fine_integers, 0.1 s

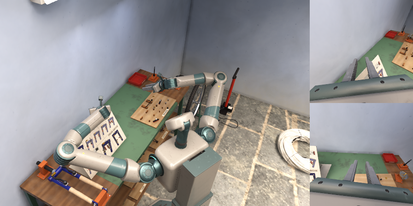R 663 -207 319, 79 25 -56, 30 -95 -1, 32. L 663 199 320, 79 -24 -56, -29 -96 0, 32. Base. Camera -597 774 1568, 57 -49 -66, -61 -79 6
66253,-20747,31915,-26202,-3932,-13940,3187,66264,19864,32011,26343,-3948,13931,3218,0,0,0

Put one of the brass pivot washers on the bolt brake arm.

66150,-20480,32052,-26230,-3934,-13950,3187,66158,20190,32043,26301,-3917,13934,3218,694,-1592,-252
